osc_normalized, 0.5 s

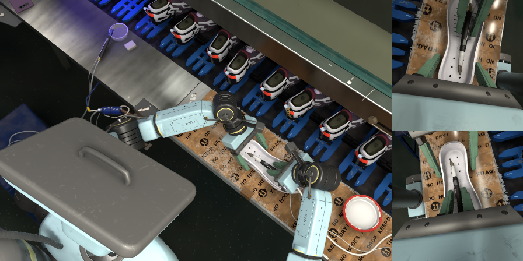R 501 -124 34, 1 63 -77, 100 -2 0, 19. L 507 -50 16, -2 -58 -82, -100 3 0, 82. Camera 14 -303 1322, 31 31 -90, 63 -77 -5

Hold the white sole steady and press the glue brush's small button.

[0.001, 0.000, 0.061, 0.035, -0.003, 0.001, 0.62, 0.000, 0.000, 0.000, 0.000, 0.000, 0.000, -0.43]
